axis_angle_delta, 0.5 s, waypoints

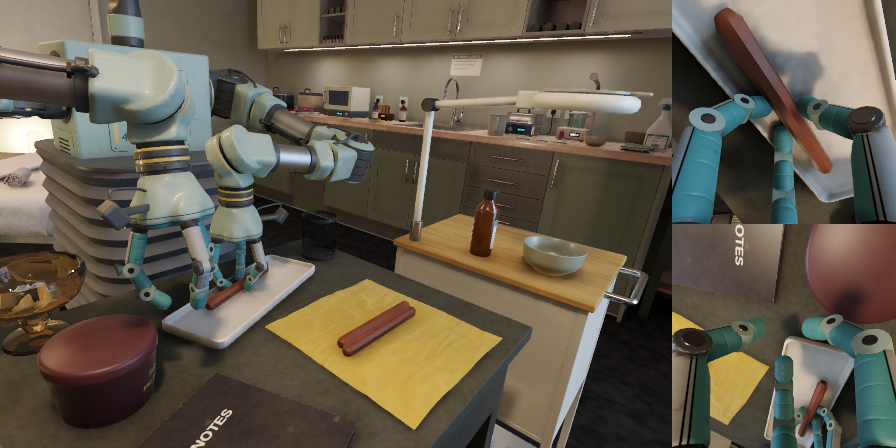R 517 -151 869, 21 0 -98, -98 1 -21, 37, tips 0 -27 146, 23 13 146, -23 13 146. L 366 22 773, 0 1 -100, 94 33 0, 25, tips 0 21 147, 17 -11 147, -17 -10 147. Base. Camera 940 -355 1114, -63 71 -31, 73 68 5

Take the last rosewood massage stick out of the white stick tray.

right position: 0.0 0.0 0.0; gripper: 3.7; thumb: 0.0 0.0 0.0; index: 0.0 0.0 0.0; middle: 0.0 0.0 0.0
left position: 0.9 0.3 3.2; rotation: 0.04 0.11 -0.99 0.5; gripper: 0.3; thumb: 0.0 -1.1 -0.6; index: -1.2 0.8 -0.6; middle: 1.3 0.8 -0.8
base: 0.0 0.0 0.0
